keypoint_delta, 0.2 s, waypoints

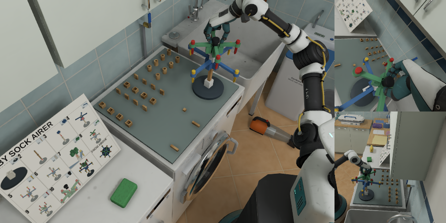R 204 738 962, 0 100 0, -99 0 16, 32, tips 15 23 124, 24 69 126, 6 69 126, -10 40 58, -22 41 52. Base. Camera 1901, 0 79 62, 100 0 0

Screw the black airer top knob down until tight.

R500500501510501525492501472t500496500i500506500m501506500r500500504l500499506 B501501500
